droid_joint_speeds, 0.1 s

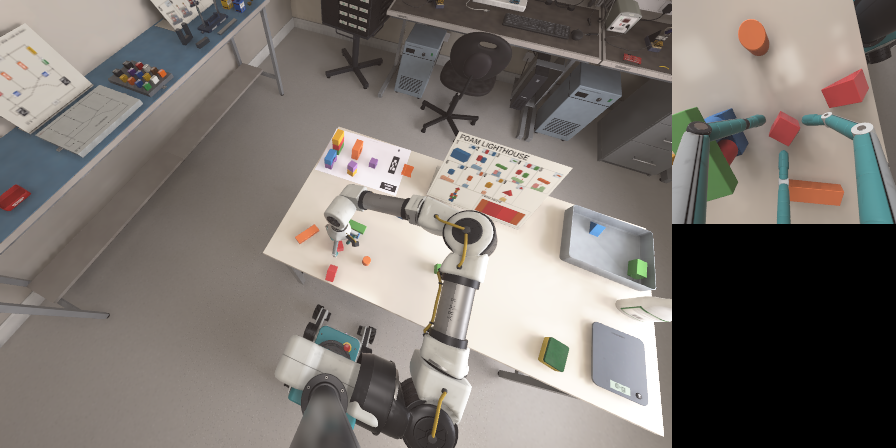R joints 116 1 -120 91 -69 62 134, 447 138 40, 0 0 -100, -58 81 0, 59, tips 0 -36 199, 31 18 200, -32 18 199. Torso joints 267. Camera 130 20 989, 38 16 -91, 38 -93 0

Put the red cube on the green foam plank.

[-0.05, -0.02, -0.03, -0.02, -0.04, -0.04, 0.02, 0.67, 0.000, 0.000, 0.000, 0.000, 0.000, 0.000, 0.000, 0.000, 0.000, 0.000]
